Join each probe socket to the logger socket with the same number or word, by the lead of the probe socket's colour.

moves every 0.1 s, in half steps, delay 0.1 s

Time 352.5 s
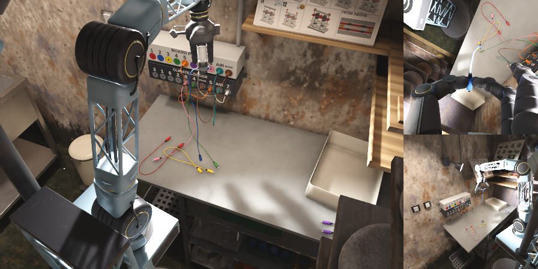C546 R501673494506598481498519598005t500483656i530595676m500511660r470594677e452596400

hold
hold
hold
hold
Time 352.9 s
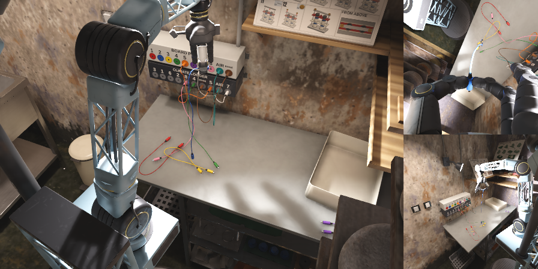C546 R501673494506598481498519598005t500483656i530595676m500511660r470594677e452596400

R486500501485480495500
R471502503470458490500
R460504507463448487500
R461504504464448484500
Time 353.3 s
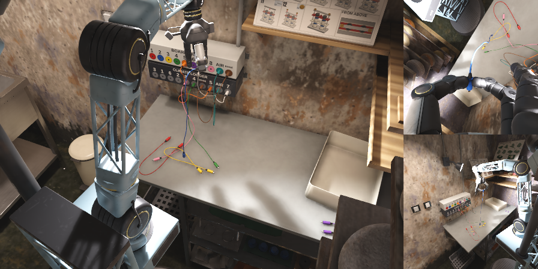C546 R497673494514595471481532593005t500483656i530595676m500511660r470594677e452597403

R464504501466450483500
R462508502467452481500
R462514506469452476500
R463518504471452475500
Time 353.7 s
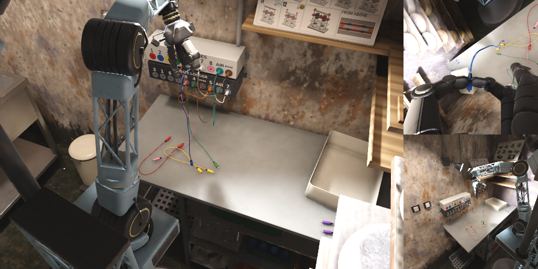C546 R490674495539582458457556570005t500483656i530595676m500511660r470594677e451598409

R464522501472452472500
R464526501476454471500
R463534504478454470500e488502507
R462540502479454468500
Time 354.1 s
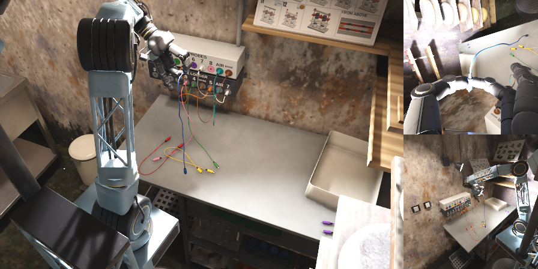C546 R483679495568563463451577541005t500483656i530595676m500511660r470594677e447598411

R467548502482456466500
R465558505485458467500
R469574519490474480500
R474590534497490493500
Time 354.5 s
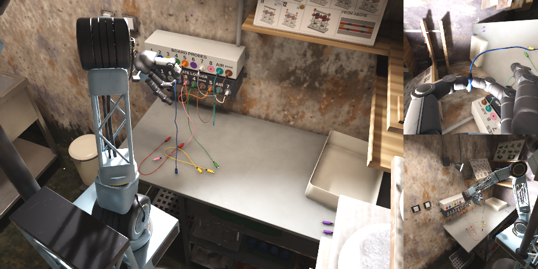C546 R476689496589541481462591517005t500483656i530595676m500511660r470594677e445599415

R477604552
R471608558
R467604564
R467600569
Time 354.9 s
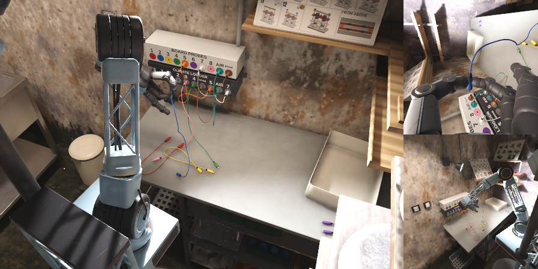C546 R471710507590539482463592516005t500483656i530595676m500511660r470594677e447608436

R464596572e502574609
R457590577e496580605
R452586587
R449580595
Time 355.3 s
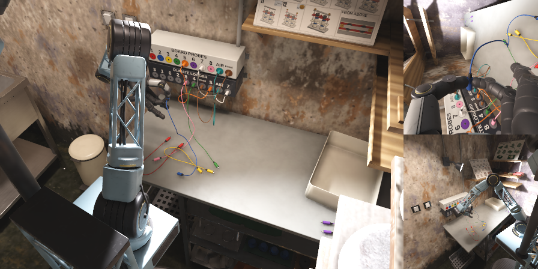C546 R462730523590539481463592516005t500483656i530595676m500511660r470594677e447624460

R453564606
R467542618
R487528625e457578560
R506522626e437570548
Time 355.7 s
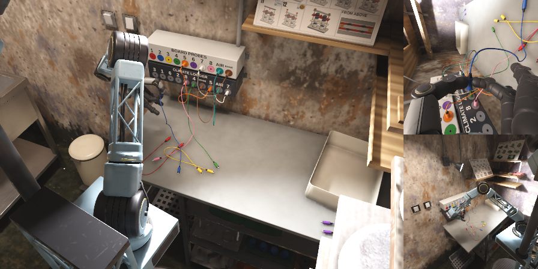C546 R454742546590540481463592516005t500483656i530595676m500511660r470594677e441643478

R518520613e449564539
R524522589
R528526562
R522524541
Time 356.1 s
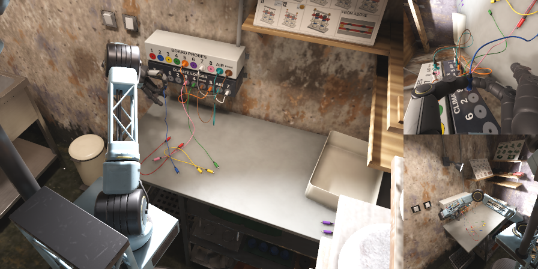C546 R457748567590540480463592516005t500483656i530595676m500511660r470594677e432658488

R511516523
hold
hold
hold
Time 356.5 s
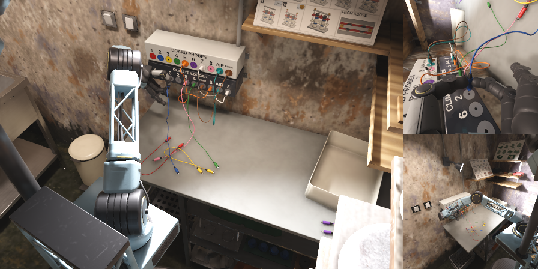C546 R459751572590540482463592516005t500483656i530595676m500511660r470594677e431664491

R503498501
R511502506
R521506511498498501500
R528508517
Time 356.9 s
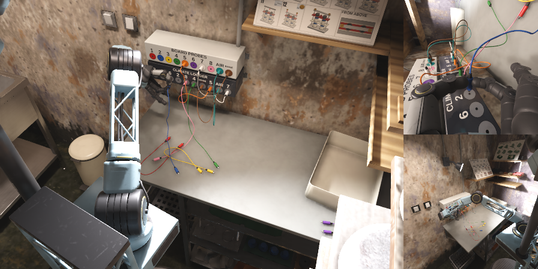C546 R461752573590540482463591516005t500483656i530595676m500511660r470594677e432664491

R530508521
R525506520
R517504517
R511500513
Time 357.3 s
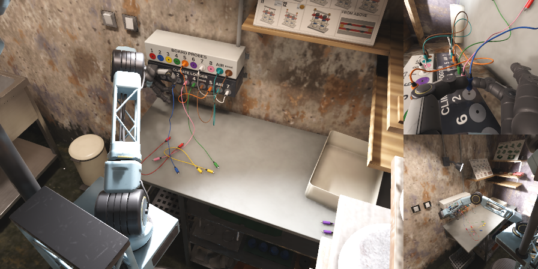C546 R466753577590540482462591515005t500483656i530595676m500511660r470594677e434668493

R508502510
R507502508
R507502506
R508502505
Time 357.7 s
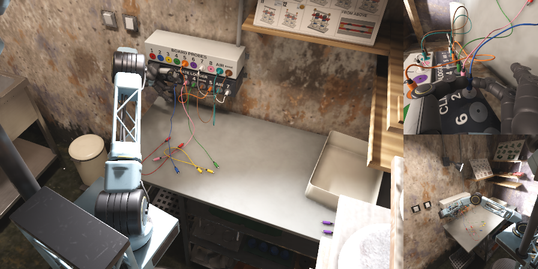C546 R468754579590540482462591515005t500483656i530595676m500511660r470594677e434670494

R508502505
R507502506
R504500505
R501498508500498500500
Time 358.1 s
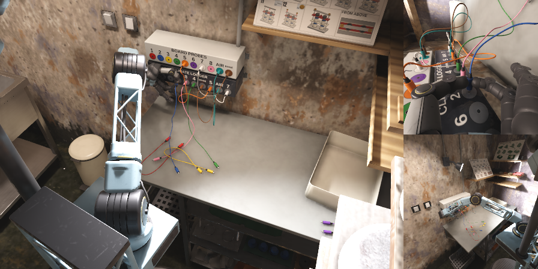C546 R469754580590540483462591514005t500483656i530595676m500511660r470594677e434671494

R500496511502496499500
R498496511504496499500
R496496512504496499500
R496496512
